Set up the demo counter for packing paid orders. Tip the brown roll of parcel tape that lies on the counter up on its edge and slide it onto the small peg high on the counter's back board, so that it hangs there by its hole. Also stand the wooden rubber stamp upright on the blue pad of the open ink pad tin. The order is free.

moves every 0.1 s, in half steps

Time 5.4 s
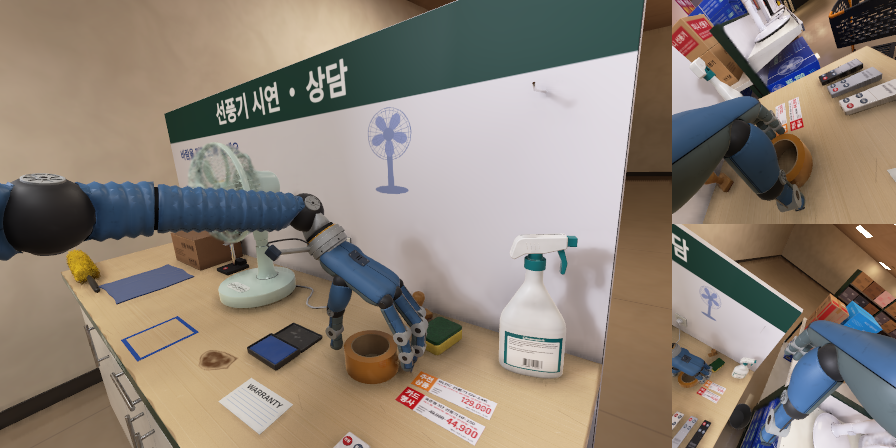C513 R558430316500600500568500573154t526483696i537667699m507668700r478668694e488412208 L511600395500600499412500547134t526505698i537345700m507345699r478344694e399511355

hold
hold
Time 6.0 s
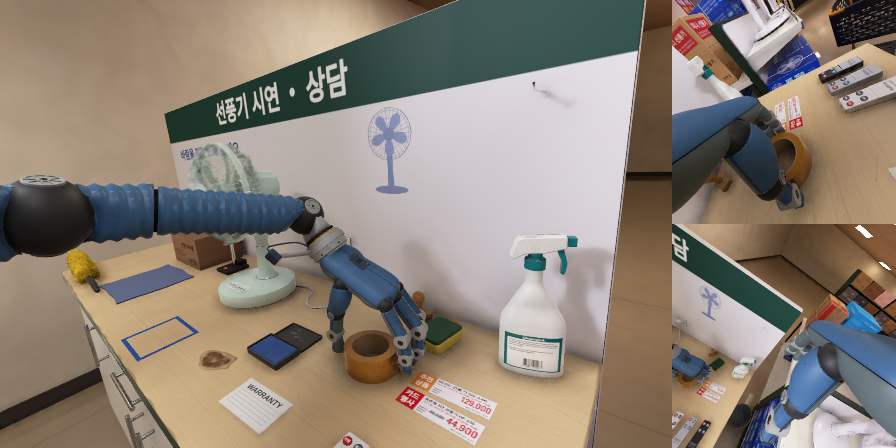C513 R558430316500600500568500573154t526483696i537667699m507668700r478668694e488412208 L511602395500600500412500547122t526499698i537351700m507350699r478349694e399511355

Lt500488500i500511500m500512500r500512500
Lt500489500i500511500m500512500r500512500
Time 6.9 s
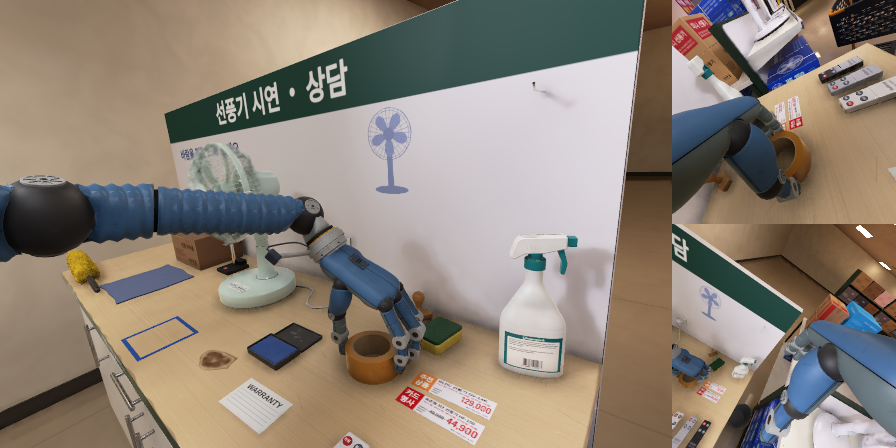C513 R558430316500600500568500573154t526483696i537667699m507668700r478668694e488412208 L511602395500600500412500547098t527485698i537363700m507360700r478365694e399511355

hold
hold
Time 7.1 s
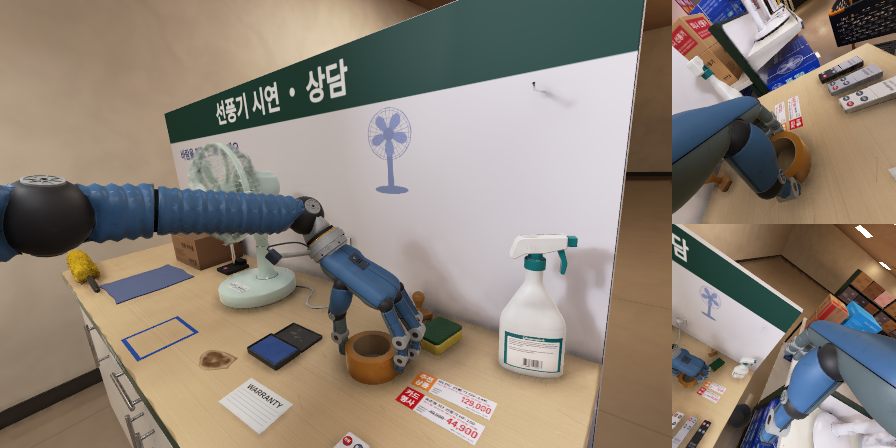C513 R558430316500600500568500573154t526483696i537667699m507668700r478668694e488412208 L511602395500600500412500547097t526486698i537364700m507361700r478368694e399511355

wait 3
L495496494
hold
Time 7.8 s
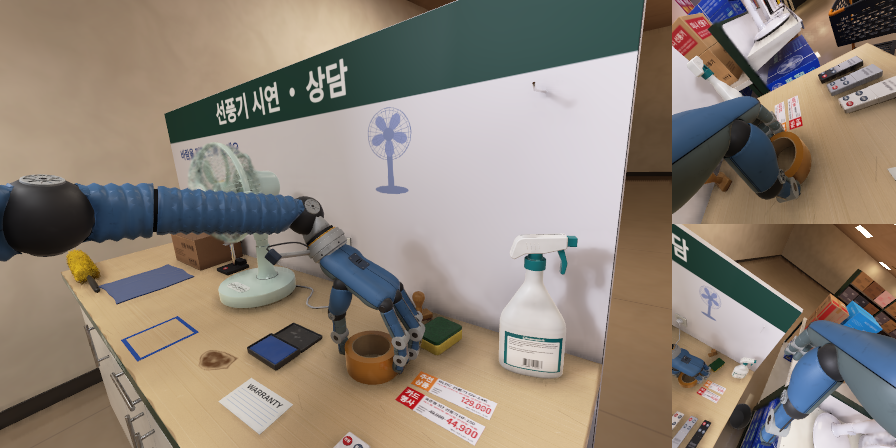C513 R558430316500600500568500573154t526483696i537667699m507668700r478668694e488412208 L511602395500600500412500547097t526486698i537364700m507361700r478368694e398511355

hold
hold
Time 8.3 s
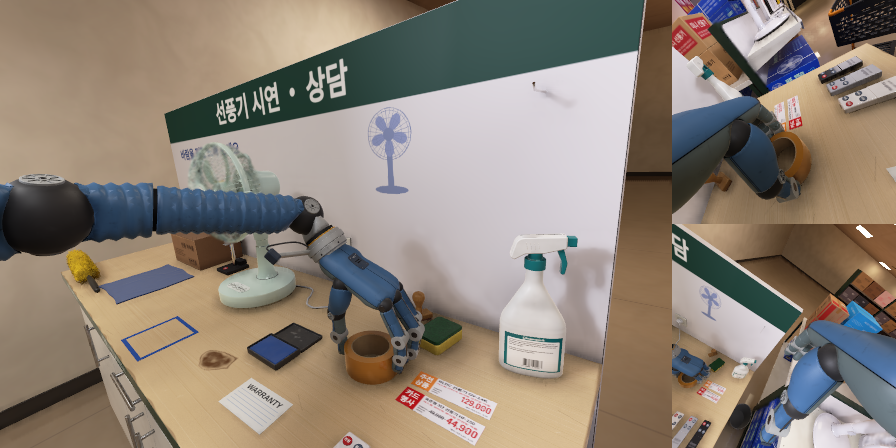C513 R558430316500600500568500573154t526483696i537667699m507668700r478668694e488412208 L510601395500600500412500547097t526486698i537364700m507361700r478368694e398511355

L498420494e512478492
L500392494502498496500e499462501
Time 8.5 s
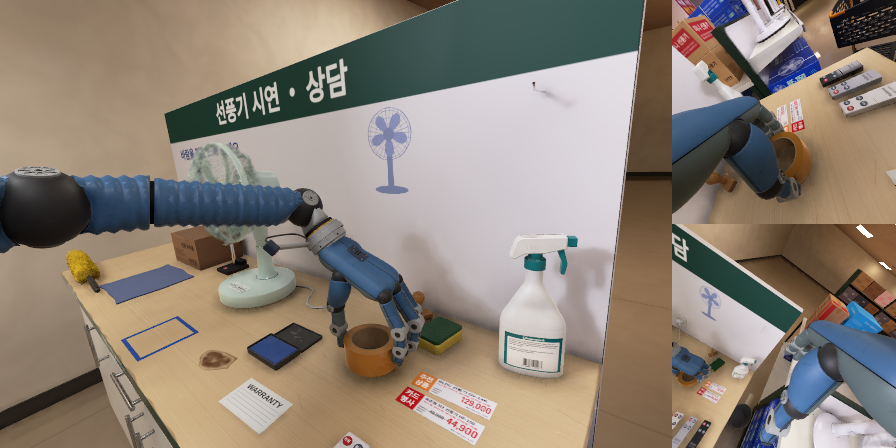C513 R558430317500600500568500573154t526483696i537667699m507668700r478668694e488412208 L511596395500600500412500547097t526486698i537364700m507361700r478368694e397508356

L503376492506494489500e466450516
L505372488510492481500
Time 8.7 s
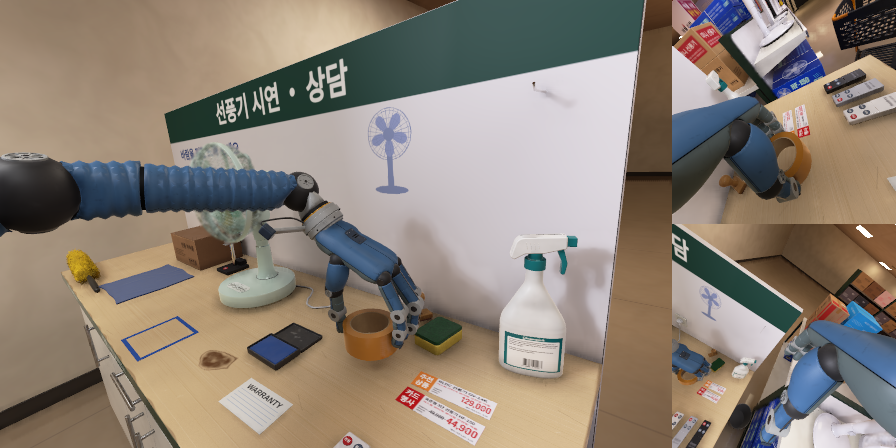C513 R558430316500600500568500573154t526483696i537667699m507668700r478668694e487411207 L511586395503600502411502545097t526486698i537364700m507361700r478368694e393503358

L511374485513488472500
L515378481515486463500
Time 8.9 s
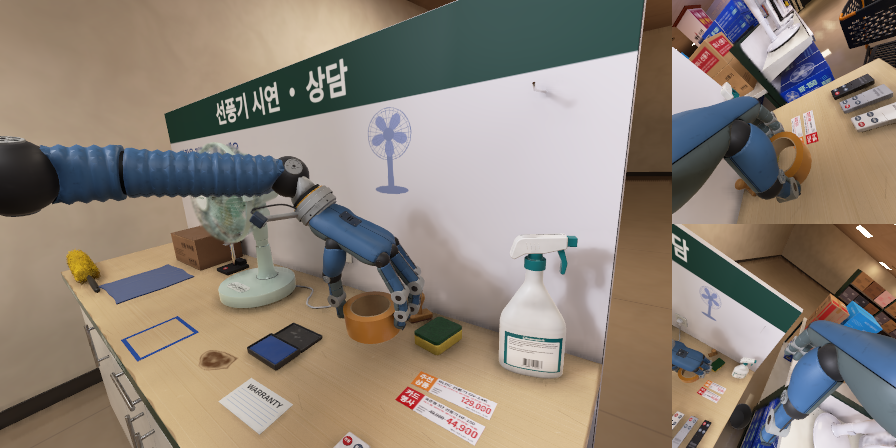C513 R558430316500600500568500573154t526483696i537667699m507668700r478668694e488411207 L512577394510599507410506542097t526486698i537364700m507362700r478368694e385497361

L521382476517484458500
L527386473517484456500
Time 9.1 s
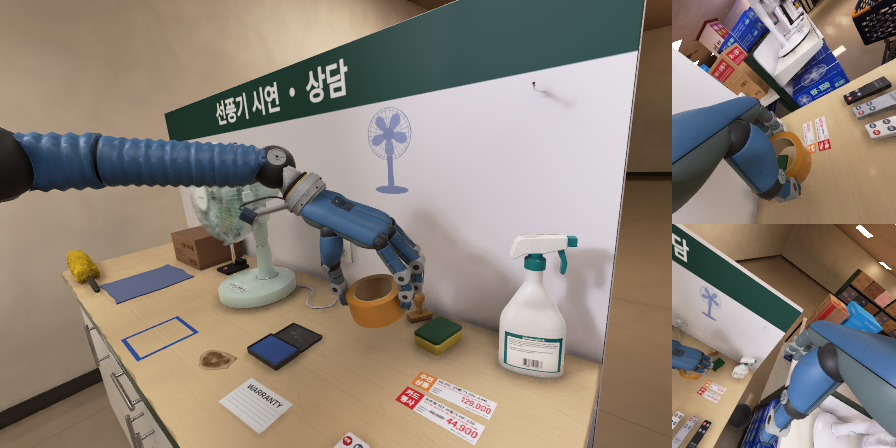C513 R558430316500600500568500573154t526483696i537667699m507668700r478668694e488411207 L515568393520597513409514538097t526486698i537364700m507362700r478368694e375491363

R499500493 L534388469517484456500
L540392467518484454500e446470505
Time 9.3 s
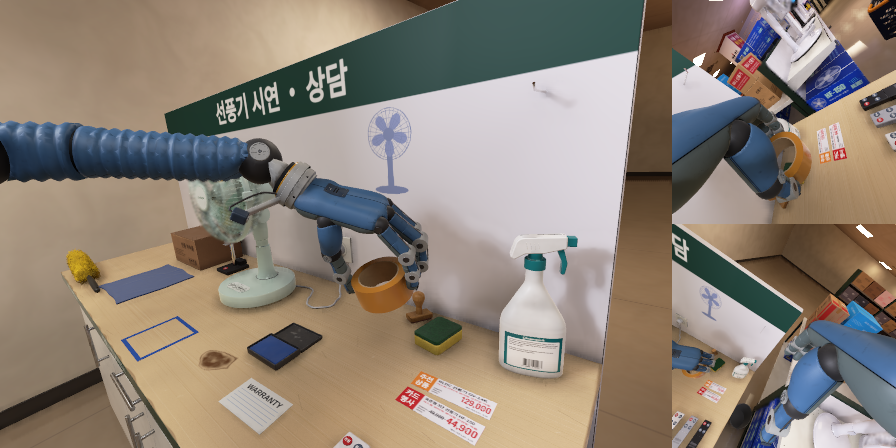C513 R558430316500600500568500573154t526483696i537667699m507668700r478668694e488411207 L518559391531593519409523535097t526486698i537364700m507362700r478368694e368487364

L548396463520484456500e467466499
L552400462520486456500e488446489
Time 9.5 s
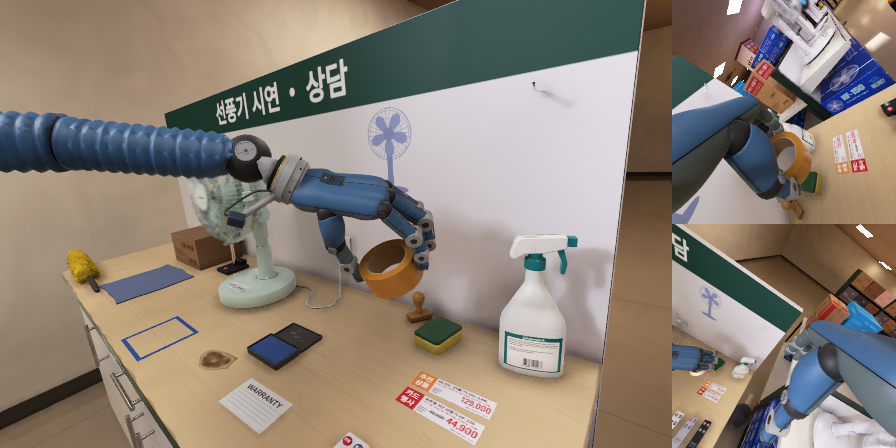C513 R558430316500600500568500573154t526483696i537667699m507668700r478668694e488411208 L522551390541588526411532531097t526486698i537364700m507362700r478368694e363482364

L552408462518488460500e513426478
L548420460515490465500e536402463
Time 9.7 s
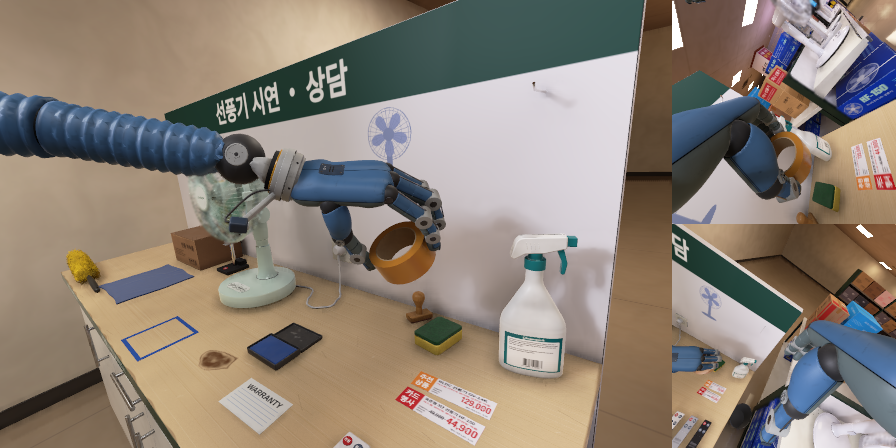C513 R558430316500600500568500573154t526483696i537667699m507668700r478668694e488412208 L527544388550581531414541530097t526486698i537364700m507362700r478368694e362474362

L542432463513490470500e558392451
L543430462514490471500e577386437
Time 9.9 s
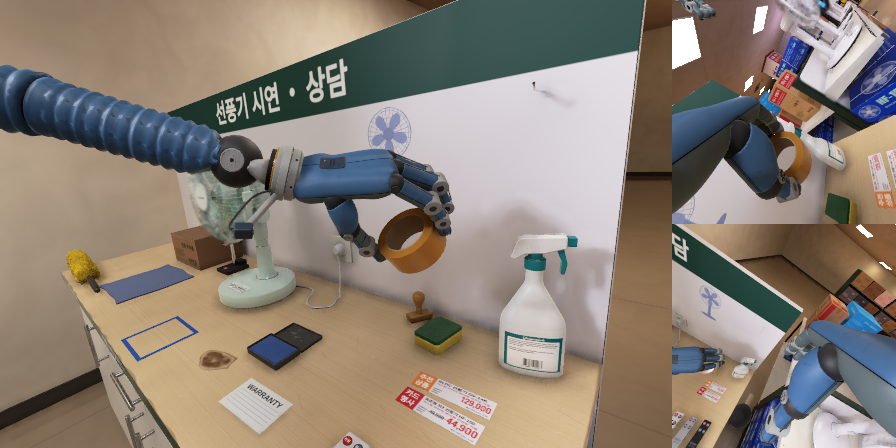C513 R558430316500600500568500573154t526483696i537667699m507668700r478668694e488412208 L531539385556575535417548529097t526486698i537364700m507362700r478368694e366464358

L548422463517486468500e591396428
L552414465519484464500e596416428
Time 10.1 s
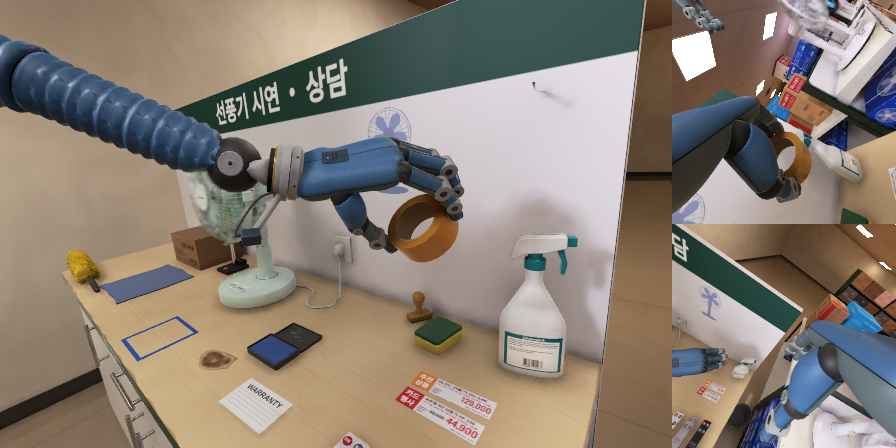C513 R558430316500600500568500573154t526483696i537667699m507668700r478668694e488412208 L535533382562568540421555528097t526486698i537364700m507362700r478368694e371454352

L554410468522482462500e596440434
L557410468522480462500e595466445
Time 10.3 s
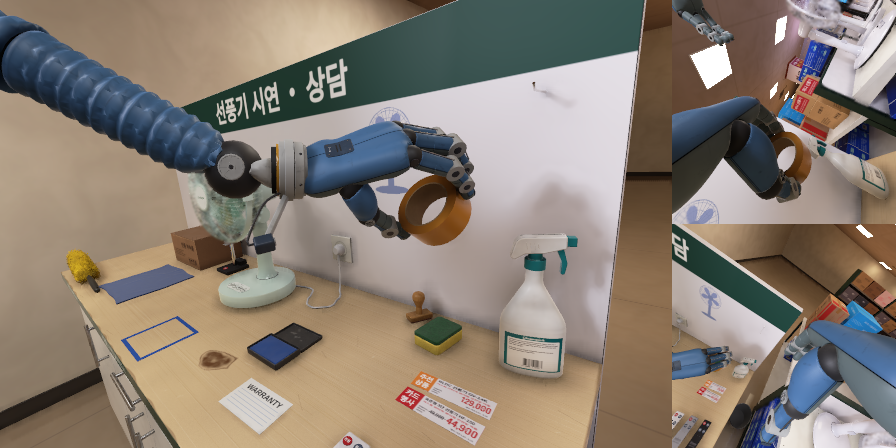C513 R558430316500600500568500573154t526483696i537667699m507668700r478668694e488412208 L540525381567558547427562527097t526486698i537364700m507362700r478368694e377448347

L560412468522480462500
L563412466522480462500
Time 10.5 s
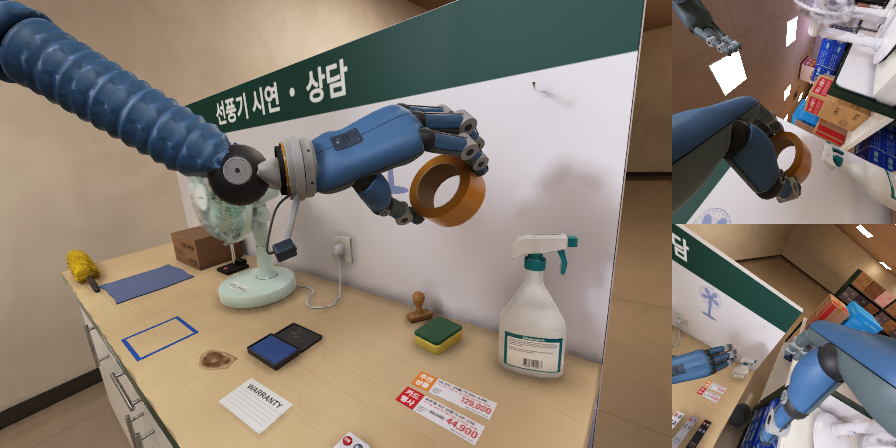C513 R558430316500600500568500573154t526483696i537667699m507668700r478668694e488412208 L545517379570548553433569527097t526486698i537364700m507362700r478368694e383445343

L562414464522480459500
L563414463522482459500
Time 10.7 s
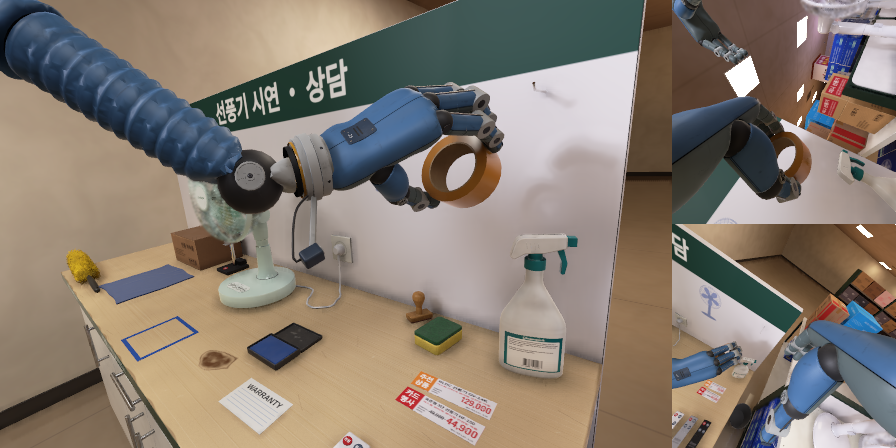C513 R558430316500600500568500573154t526483696i537667699m507668700r478668694e488412208 L550510377572537559439574527097t526486698i537364700m507362700r478368694e390445340

L564414464522482459500
L570414470522482459500
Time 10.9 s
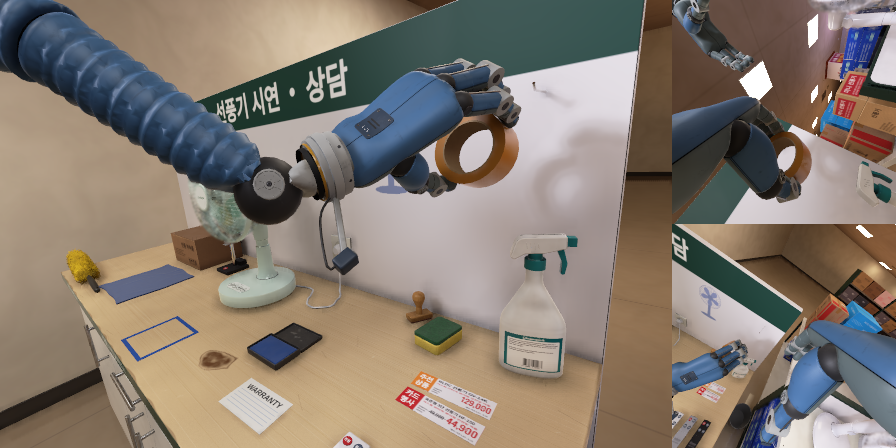C513 R558430316500600500568500573154t526483696i537667699m507668700r478668694e488412208 L555503375572525565446579529097t526486698i537364700m507362700r478368694e396447337

L574416475521482457500
L580420488519484461500
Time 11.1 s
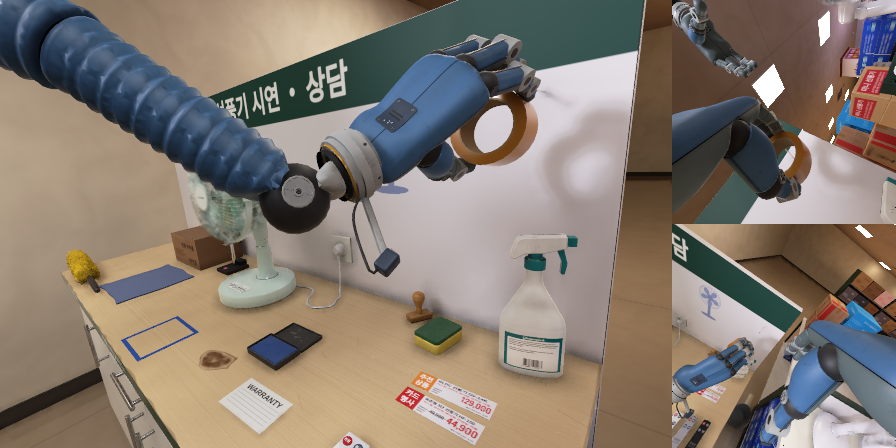C513 R558430316500600500568500573154t526483696i537667699m507668700r478668694e488412208 L561496373571513569454583531097t526486698i537364700m507362700r478368694e404450335

L585426505516486467500
L578440519513490478500t501483499i498509500m502507499e585580478
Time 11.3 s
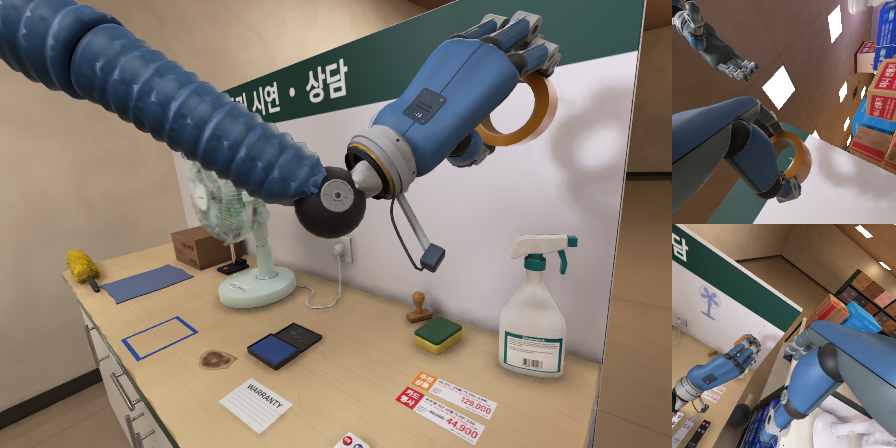C513 R559430316500600500568500573154t526483696i537667699m507668700r478668694e488412208 L568490374569504573460586533097t526486698i537364700m507362700r478368694e412455332

L562458528
L538476525
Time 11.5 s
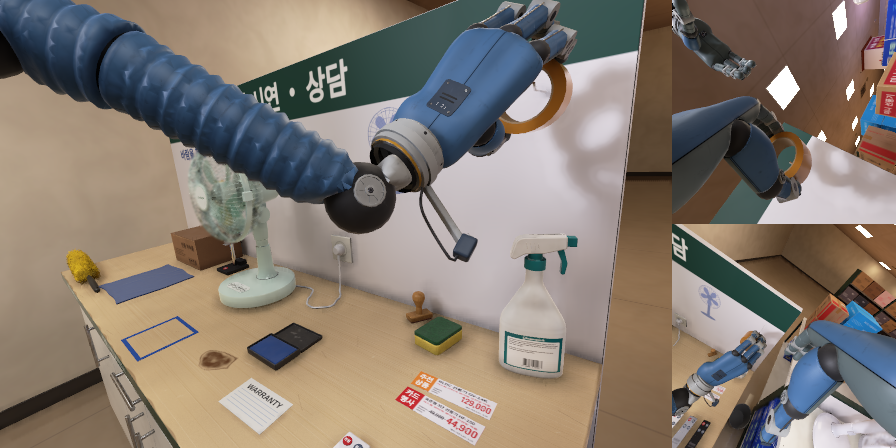C513 R559430316500600500568500573154t526483696i537667699m507668700r478668694e488411208 L574487377567501574462586533097t527486698i537364700m507362700r478368694e417459330

L517488517502502496500
L504494507
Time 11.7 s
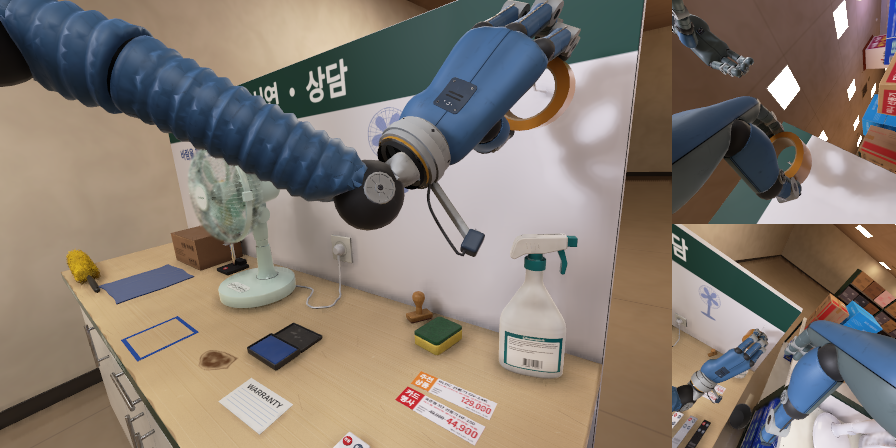C513 R559430316500600500568500573154t526483696i537667699m507668700r478668694e487411207 L575486378567500574463586534097t527486698i537364700m507362700r478368694e419461330

hold
hold
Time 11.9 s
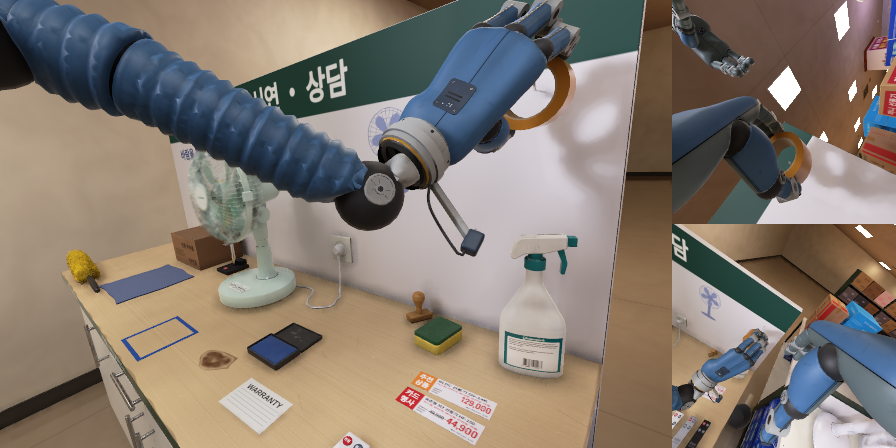C513 R559430316500600500568500573154t526483696i537667699m507668700r478668694e487411207 L576486378568500573463587534097t527486698i537364700m507362700r478368694e419462330

hold
hold
hold
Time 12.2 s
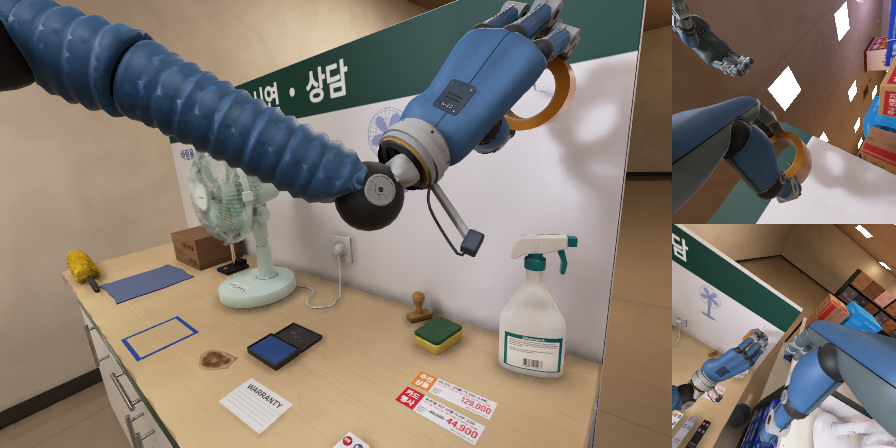C513 R559430316500600500568500573154t526483696i537667699m507668700r478668694e487411207 L576486378568500573463587534097t527486698i537364700m507362700r478368694e419462330

hold
L494496500
hold
L496496501
hold
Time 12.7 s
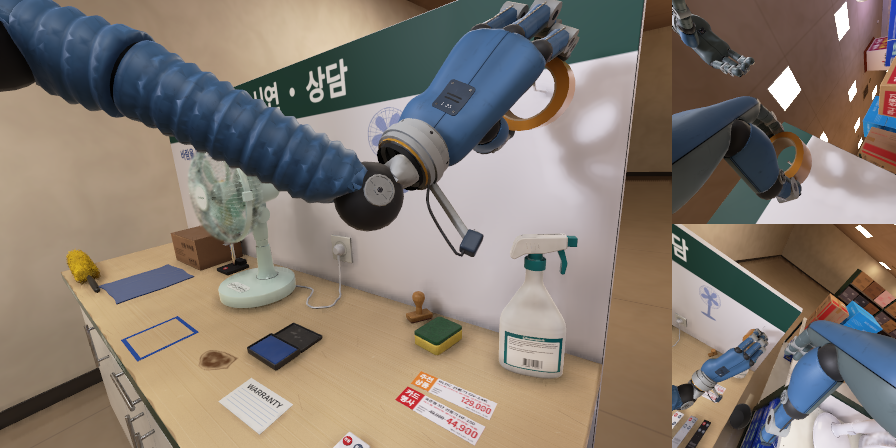C513 R559430316500600500568500573154t526483696i537667699m507668700r478668694e488411207 L576486378568500573463587534097t527486698i537364700m507362700r478368694e419462330

hold
hold
L497496500t499482499
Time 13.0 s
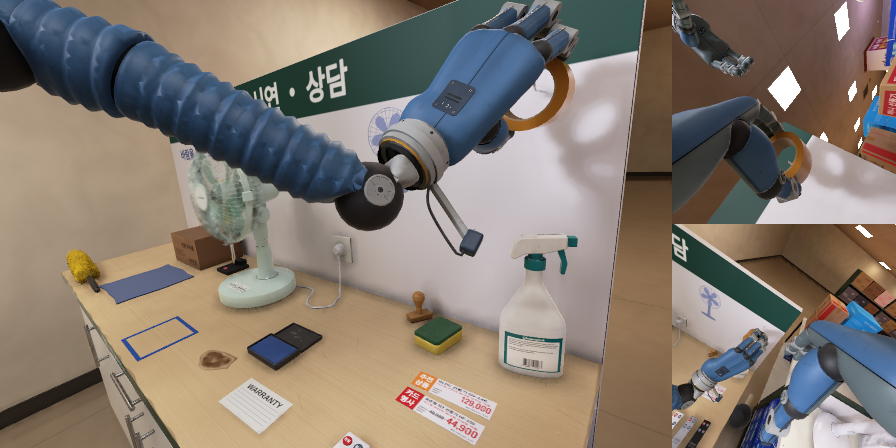C513 R559430316500600500568500573154t526483696i537667699m507668700r478668694e488411207 L576486379568500573463587534097t527486698i537364700m507362700r478368694e419462330

L506496510
L518496524
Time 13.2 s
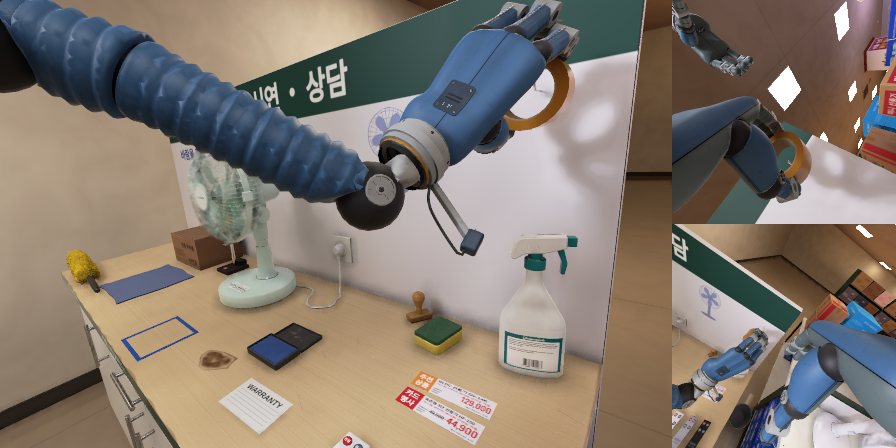C513 R559430316500600500568500573154t526483696i537667699m507668700r478668694e488411207 L576486379568500573463587534097t526486698i537364700m507362700r478368694e419463330

L530498537
L535498546
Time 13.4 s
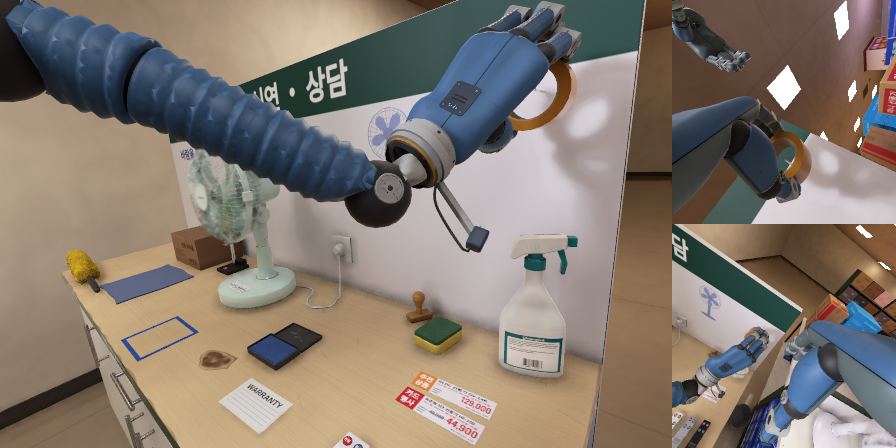C513 R559430316500600500568500573154t526483696i537667699m507668700r478668694e487411207 L579486383568500573463587534097t526486698i537364700m507362700r478368694e421465330

L538498549
L540498548
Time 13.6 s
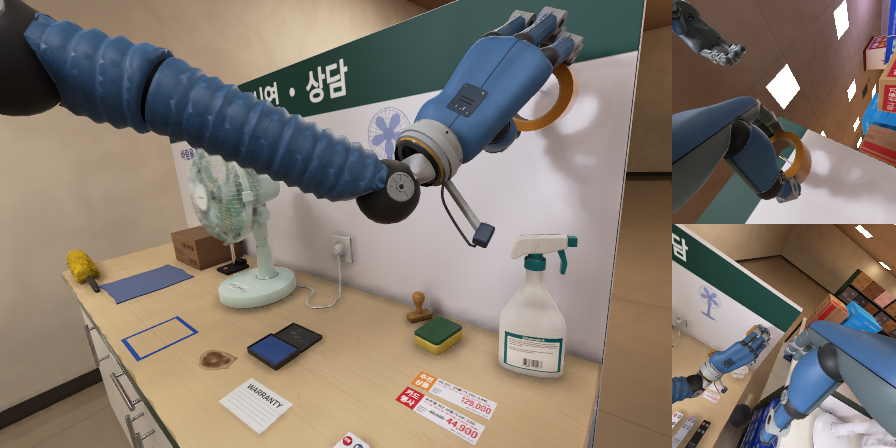C513 R559430316500600500568500573154t526483696i537667699m507668700r478668694e487411207 L583487387568500573463587534097t526486698i537364700m507362700r478368694e424469329

L540498548
L537502545
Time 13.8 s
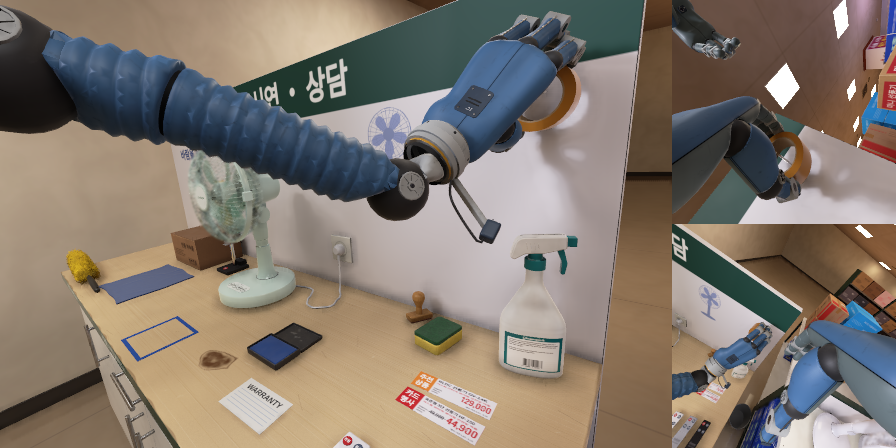C513 R559430316500600500568500573154t526483696i537667699m507668700r478668694e487411207 L587487391568500573463586534097t526486698i537364700m507362700r478368694e427473328

L528512534
L514520522
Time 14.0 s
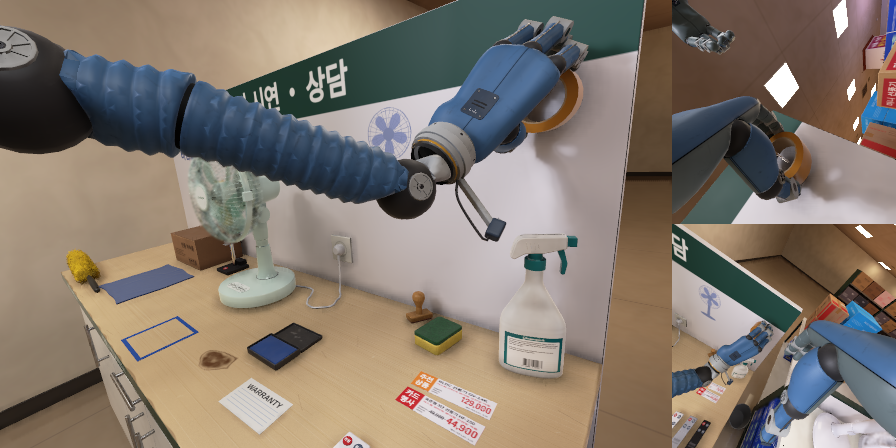C513 R559430316500600500568500573154t526483696i537667699m507668700r478668694e487411207 L590488394568500573463586534097t526486698i537364700m507362700r478368694e430478326

L504520510
hold
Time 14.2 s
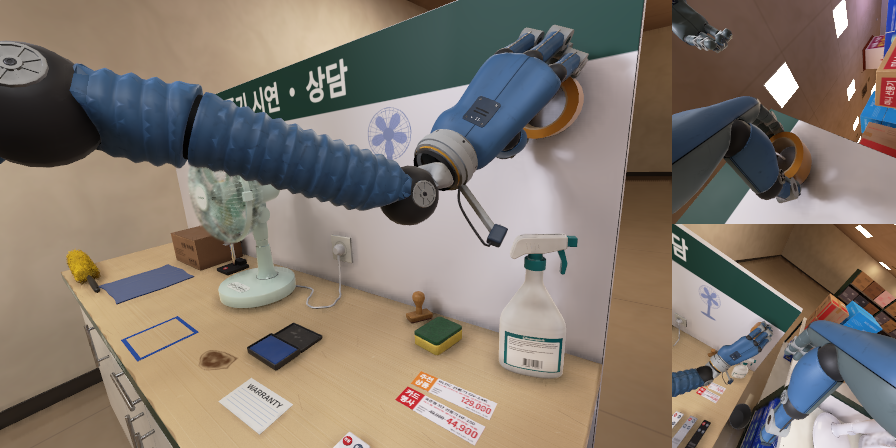C513 R559430316500600500568500573154t526483696i537667699m507668700r478668694e487411207 L591491395568500573463587534097t526486698i537364700m507362700r478368694e431482326

hold
hold
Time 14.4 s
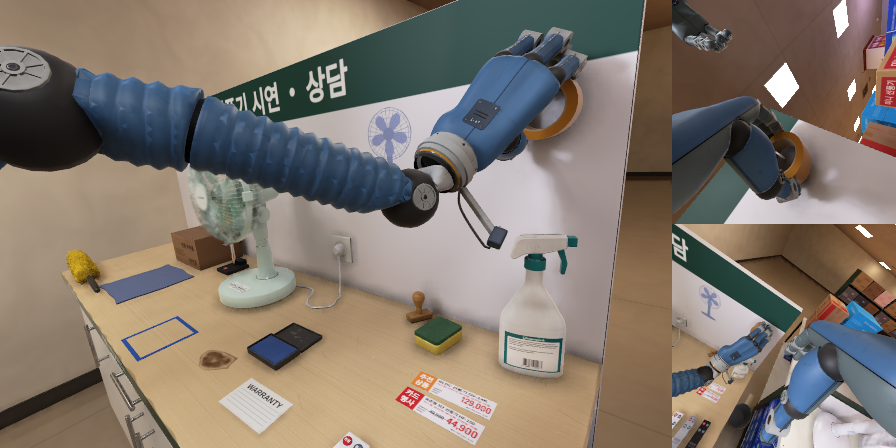C513 R559430316500600500568500573154t526483696i537667699m507668700r478668694e487411207 L591491395568500573464587534097t526486698i537364700m507362700r478368694e431483326

hold
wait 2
L493500498
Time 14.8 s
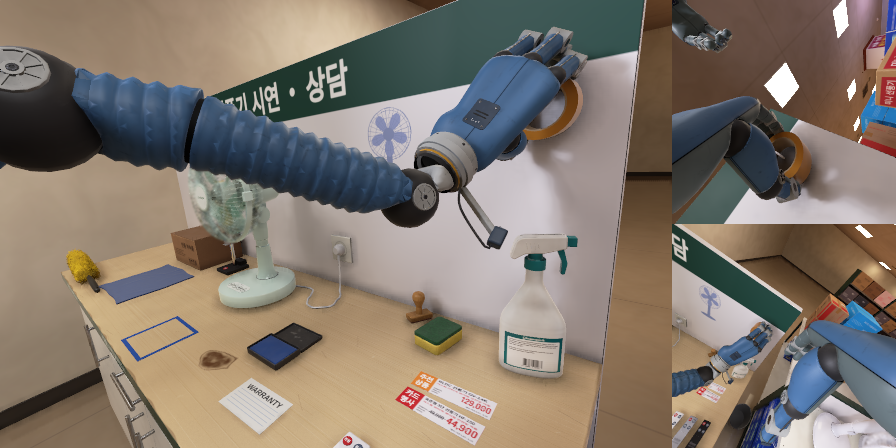C513 R559430316500600500568500573154t526483696i537667699m507668700r478668694e487411207 L591491395568500573463587534097t526486698i537364700m507362700r478368694e432483326

L493504498
L493508498
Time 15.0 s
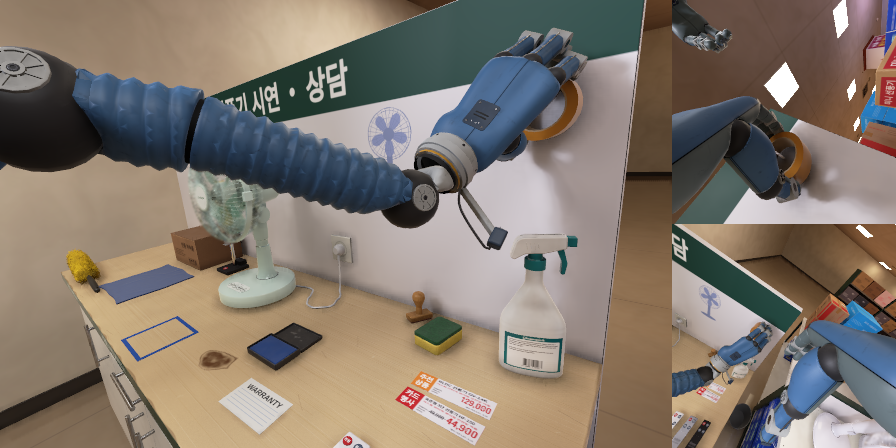C513 R559430316500600500568500573154t526483696i537667699m507668700r478668694e487411207 L591491395568500573463587534097t526486698i537364700m507362700r478368694e432483326

L493508498
L495510497
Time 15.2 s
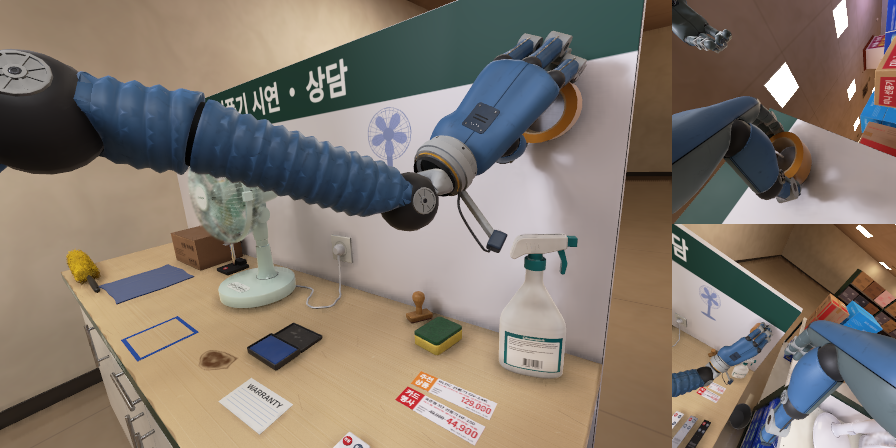C513 R559430316500600500568500573154t526483696i537667699m507668700r478668694e487411207 L590492395568500573463587534097t526486698i537364700m507362700r478368694e432484326

L495510497
L496512498t502483499
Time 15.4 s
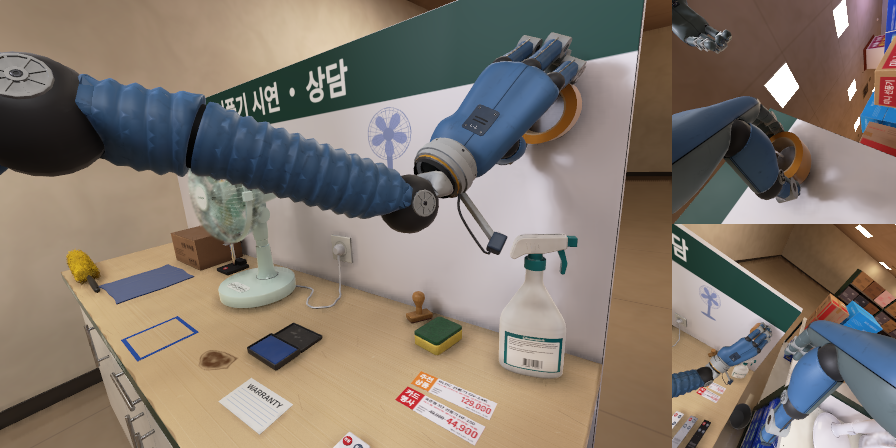C513 R559430316500600500568500573154t526483696i537667699m507668700r478668694e487411207 L590493395568499573464587534097t525485698i537364700m507361700r478368694e432484326

L495494497
hold
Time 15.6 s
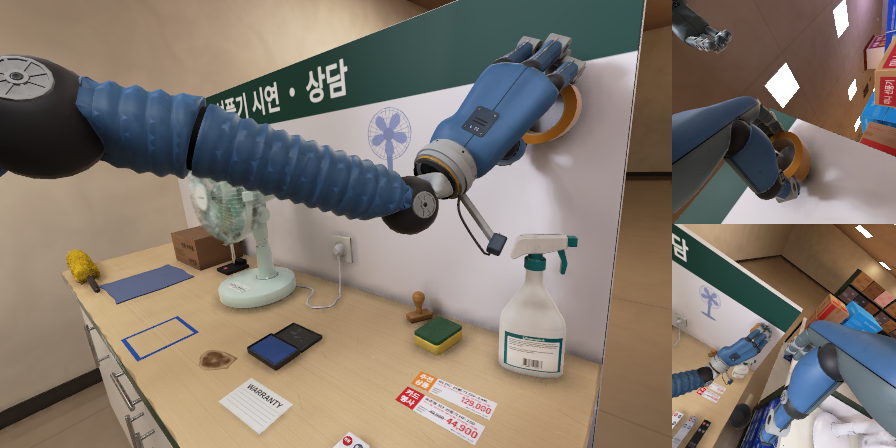C513 R559430316500600500568500573154t526483696i537667699m507668700r478668694e487411207 L590493395568499573464587534097t525485698i537363700m507360700r478368694e432485326

hold
hold
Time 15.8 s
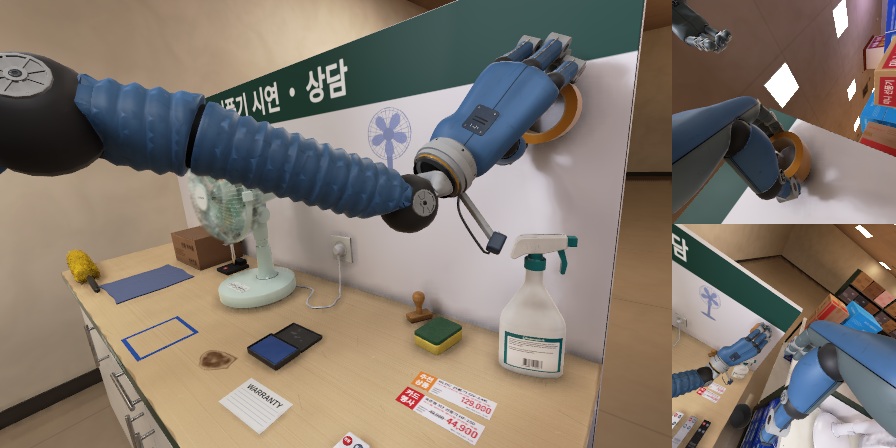C513 R559430316500600500568500573154t526483696i537667699m507668700r478668694e488411207 L590493395568500573463587534097t526485698i537363700m507361700r478368694e432484326

R493498495 L495494497
hold
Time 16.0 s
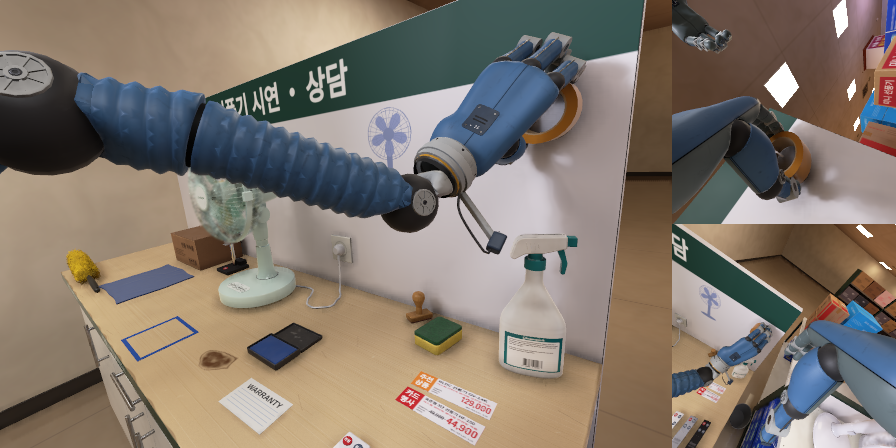C513 R559430316500600500568500573154t526483696i537667699m507668700r478668694e487411207 L590492395568500573463587534097t527485698i537363700m507361700r478368694e432484326

Lt500492500i499505500m501504500
Lt499500500i500499500m500499500
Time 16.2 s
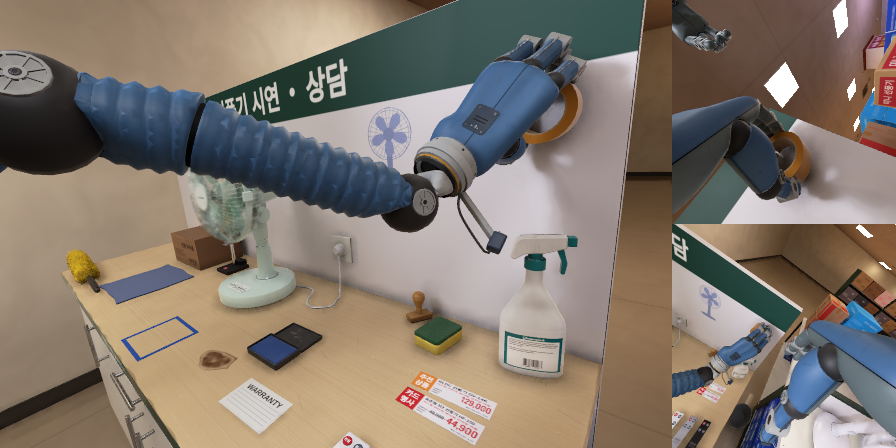C513 R559430316500600500568500573154t526483696i537667699m507668700r478668694e487411207 L590492395568500573463587534098t527486698i537363700m507361700r478368694e432484326

L496496498t500501500i500498500m500498500r500498500
Lt500502500i500497500m500497500r500497500
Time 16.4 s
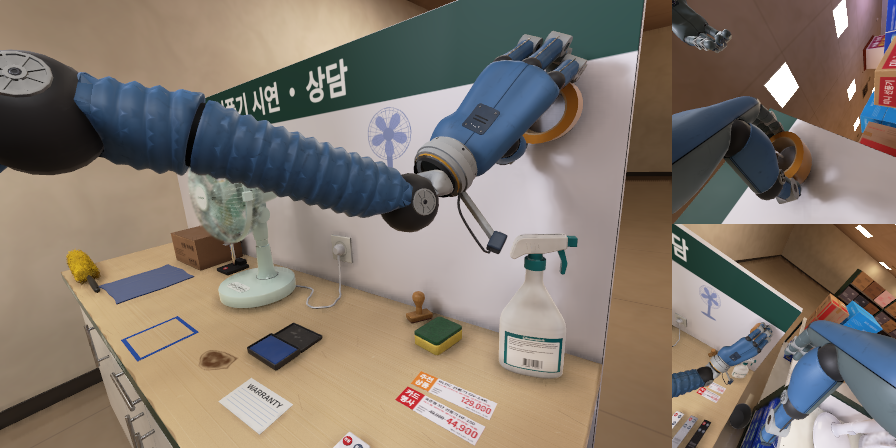C513 R559430316500600500568500573154t526483696i537667699m507668700r478668694e487411207 L591492395568500573463587534101t526487698i537361700m507359700r478367694e432484326

Lt500503500i500496500m500496500r500495500
L495496497t500510500i500492500m500493500r500488500
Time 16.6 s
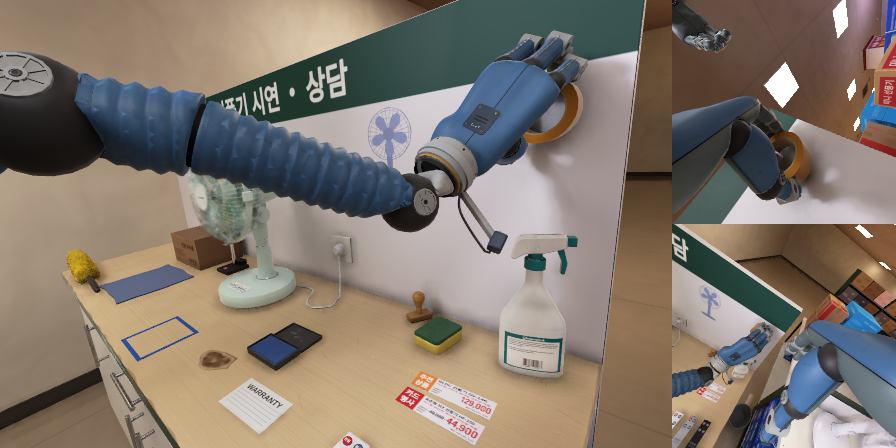C513 R559430316500600500568500573154t526483696i537667699m507668700r478668694e487411207 L591492395568500573463587534106t526489698i537359700m507357700r478363694e432484326

Lt500515500i500487500m500488500r500482500
Li500491500m500492500
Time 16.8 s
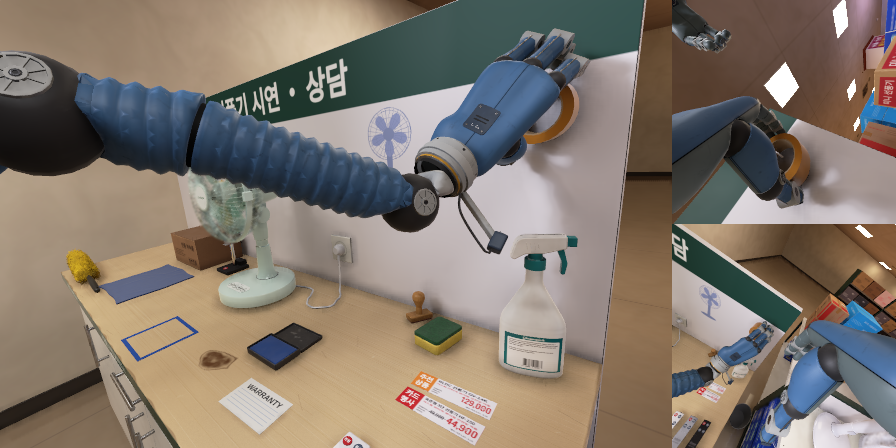C513 R559430316500600500568500573154t526483696i537667699m507668700r478668694e487411207 L591492395568500573463587534125t526500698i537350700m507349700r478350694e432484326

hold
Lr500498500
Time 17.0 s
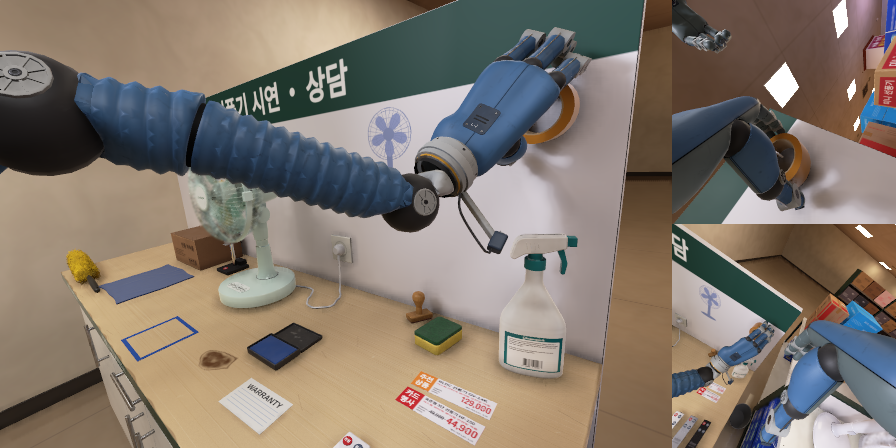C513 R559430316500600500568500573154t526483696i537667699m507668700r478668694e487411207 L591492395568500573463587534130t526503698i537348700m507347700r478347694e432484326

hold
hold
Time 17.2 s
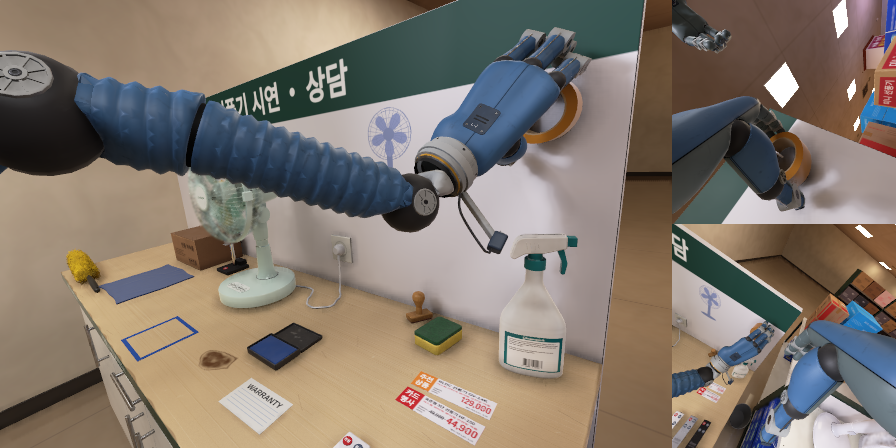C513 R559430316500600500568500573154t526483696i537667699m507668700r478668694e487411207 L591492395568500573463587534130t526504698i537348700m507347700r478347694e432484326

hold
hold
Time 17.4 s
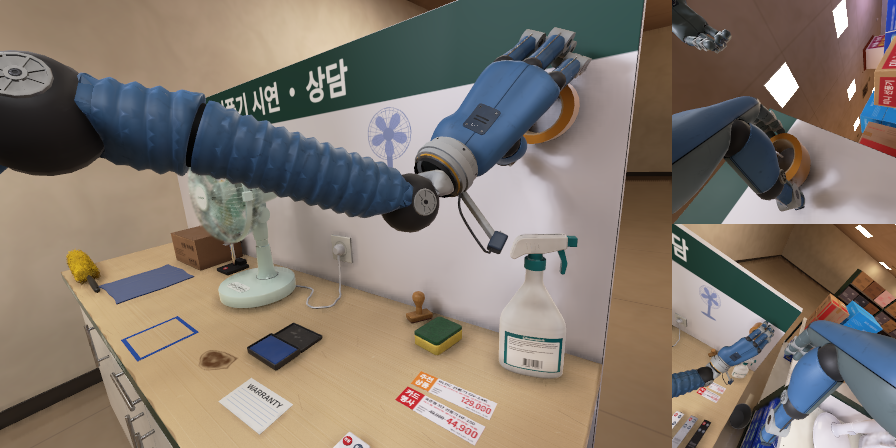C513 R559430316500600500568500573154t526483696i537667699m507668700r478668694e487411207 L591492395568500573463587534130t526504698i537348700m507347700r478347694e432484326

L493496498
hold
